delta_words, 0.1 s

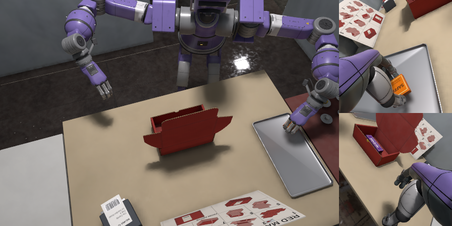R -306 916 683, 0 100 0, 65 0 -76, 75, tips 15 2 124, 21 91 125, 4 91 125, -13 93 122. L 524 1036 556, 0 100 0, 74 0 67, 40, tips 15 -16 124, 21 -71 126, 4 -71 125, -13 -71 121. Base. Camera 1889, -2 86 52, 100 2 0

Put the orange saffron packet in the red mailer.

R right 0t500500500i500500500m500499500r500499500 L up 38 tipaway 0 close 15t499482497i500511498m500504499r500502500
